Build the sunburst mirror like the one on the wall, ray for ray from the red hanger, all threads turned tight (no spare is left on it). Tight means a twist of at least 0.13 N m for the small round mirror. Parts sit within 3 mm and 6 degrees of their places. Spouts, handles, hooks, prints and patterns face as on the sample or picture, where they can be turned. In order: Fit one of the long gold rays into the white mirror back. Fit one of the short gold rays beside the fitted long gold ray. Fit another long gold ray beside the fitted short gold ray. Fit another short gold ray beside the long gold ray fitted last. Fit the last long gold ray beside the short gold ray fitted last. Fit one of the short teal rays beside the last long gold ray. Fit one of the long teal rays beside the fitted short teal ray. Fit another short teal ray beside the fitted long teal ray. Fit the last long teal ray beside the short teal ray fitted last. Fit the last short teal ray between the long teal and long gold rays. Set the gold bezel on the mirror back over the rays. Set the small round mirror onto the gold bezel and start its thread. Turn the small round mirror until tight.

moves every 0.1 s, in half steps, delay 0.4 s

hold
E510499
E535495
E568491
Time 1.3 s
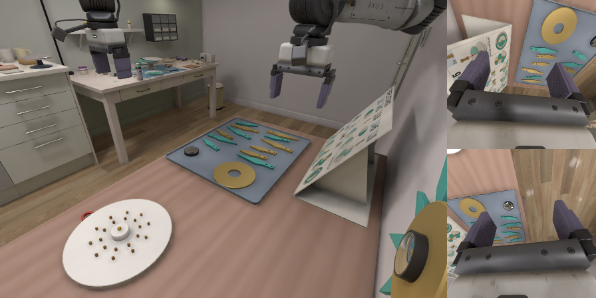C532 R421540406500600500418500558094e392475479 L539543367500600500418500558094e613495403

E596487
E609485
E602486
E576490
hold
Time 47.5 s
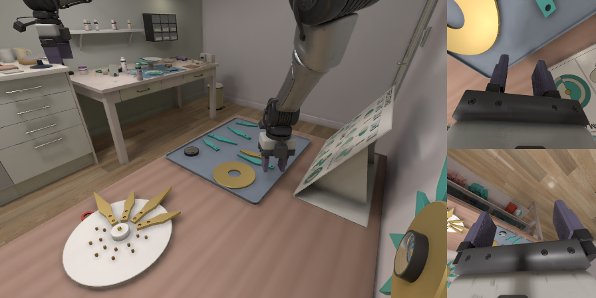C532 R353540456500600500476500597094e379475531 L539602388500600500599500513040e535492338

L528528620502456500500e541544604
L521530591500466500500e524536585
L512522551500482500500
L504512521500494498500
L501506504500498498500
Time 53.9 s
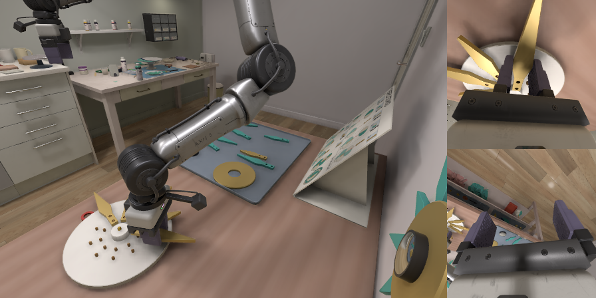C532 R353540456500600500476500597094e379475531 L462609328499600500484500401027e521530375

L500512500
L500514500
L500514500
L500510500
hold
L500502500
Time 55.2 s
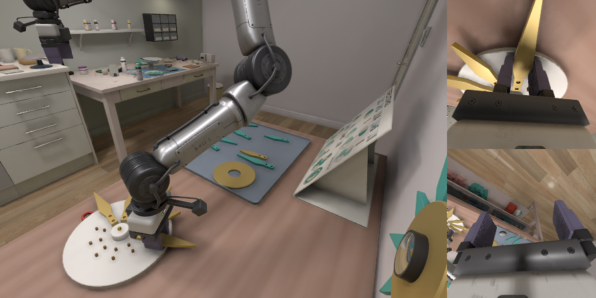C532 R353540456500600500476500597094e379475531 L462613328500600500483500402027e519531375

L500494500
L500484502
L499468504500502500500
L502456513500506500500
L504458537500520500500
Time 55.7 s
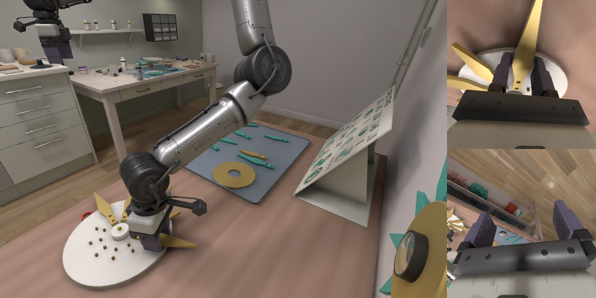C532 R353540456500600500476500597094e379475531 L462613328500600500483500402036e519531375

L506468570500538498500e551486511
L508484609500556498500e558484516
L511496634500570500500e559482520
L518502645500578500500
L522502646502582500500
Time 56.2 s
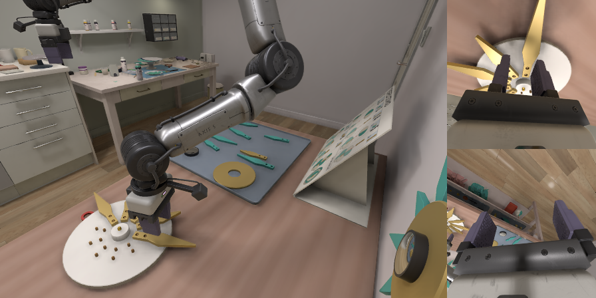C532 R353540456500600500476500597094e379475531 L463603334500600500472500404036e526529376

L527500641502582500500
L533500638500580500500e532480501
L540502633500580500500e527480495
L547502626502580500500
L557502617502580500500
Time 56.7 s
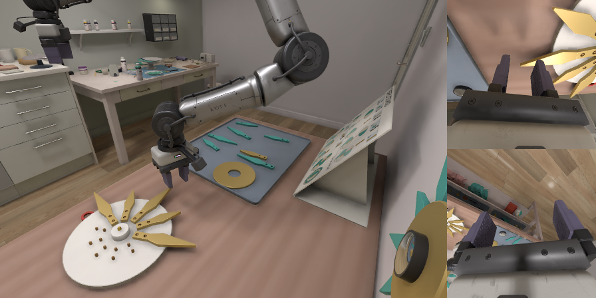C532 R353540456500600500476500597094e379475531 L467602371500600500417500444036e541524381

L566500613500580498500
L575500604500580498500
L583500597502580500500e514484490
L594502591502580500500e514484488
L601502586500580500500e515486494
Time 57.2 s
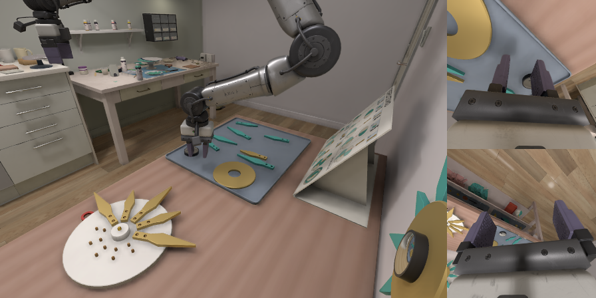C532 R353540456500600500476500597094e379475531 L480602406500600500402500518036e548519381

L610500580500580500500e516486499
L615500575500578500500e518488503
L622502568500578498500e517490507
L629504567500580498500e516492513
L632512561500578500500e512496522
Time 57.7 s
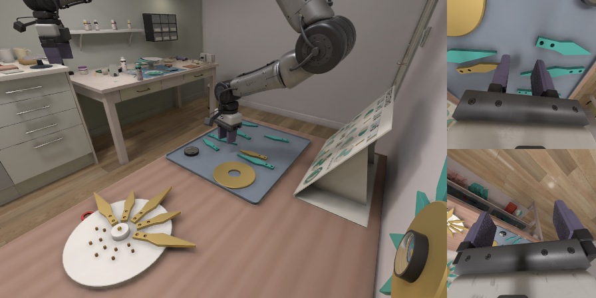C532 R353540456500600500476500597094e379475531 L505602432500600500442500581036e553515380

L628522557500574500500e509504530
L608528545500562498500e504510535
L580530532500546498500e499512532
L544522518500526498500
L517512507500510500500
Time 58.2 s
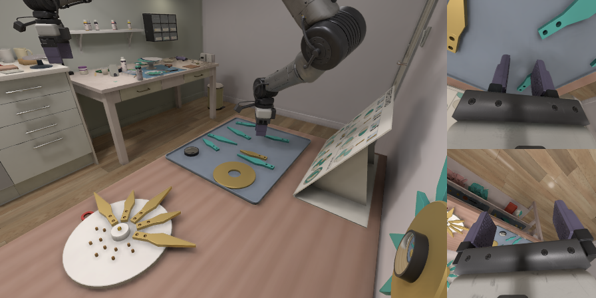C532 R353540456500600500476500597094e379475531 L540604450499600499514501599036e557513383

L504506501
hold
hold
hold
L500504500
